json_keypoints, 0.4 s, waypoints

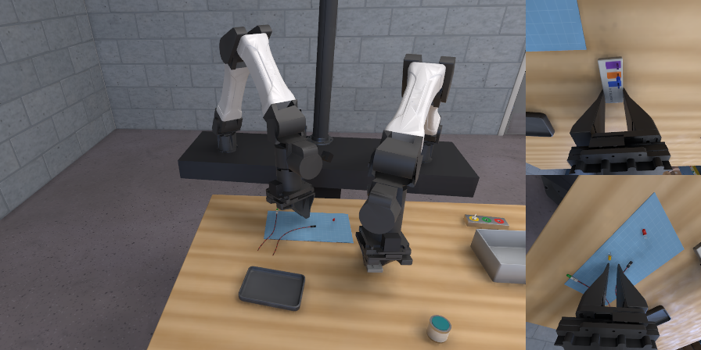R 342 -27 25, 9 8 -99, 71 69 12, 14. L 479 126 13, 13 2 -99, -14 99 0, 31. Camera 1057 -2 535, -86 -16 -49, -17 99 -2
{"right": {"points": [331.8, -36.0, 143.9, 330.1, -38.5, 22.8, 354.2, -14.9, 26.7]}, "left": {"points": [463.0, 124.2, 131.6, 475.6, 151.7, 12.7, 482.5, 101.1, 12.7]}}

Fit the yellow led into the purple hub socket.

{"right": {"points": [325.6, -34.8, 139.3, 324.4, -37.1, 18.1, 347.5, -12.5, 22.2]}, "left": {"points": [463.0, 124.3, 131.6, 476.4, 146.8, 12.7, 481.9, 106.2, 12.7]}}
